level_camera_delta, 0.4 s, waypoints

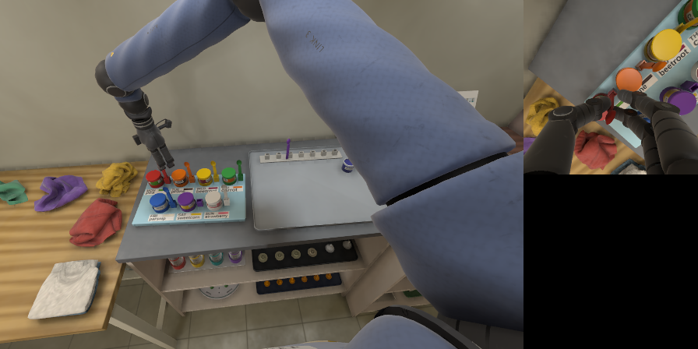R -378 593 630, -2 100 6, 69 6 -72, 3, tips 0 -11 175, 15 20 178, -15 9 174. Base. Head -15 46. Camera 720, 0 72 69, 100 0 0

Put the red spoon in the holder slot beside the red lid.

R501522498500516500498t500502499i500500500m500497498 B500500500
